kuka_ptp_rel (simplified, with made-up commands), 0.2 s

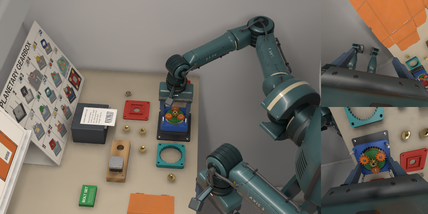R joints 80 122 -89 118 -89 81 -57, 201 -544 65, 0 0 -100, 80 -59 0, 74. L joints 113 1 -88 79 112 -96 79, 410 -73 246, 0 0 -100, 0 -100 0, 110. Torso joints 318. Base. Camera 877 372 1268, -39 -58 -72, -84 54 2

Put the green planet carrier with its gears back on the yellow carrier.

R: PTP_REL {A1 -0.04, A2 -0.01, A3 2.42, A4 0.46, A5 1.04, A6 2.09, A7 0.54}
L: PTP_REL {A1 -0.01, A2 0.06, A3 0.00, A4 0.05, A5 0.00, A6 0.02, A7 0.00}
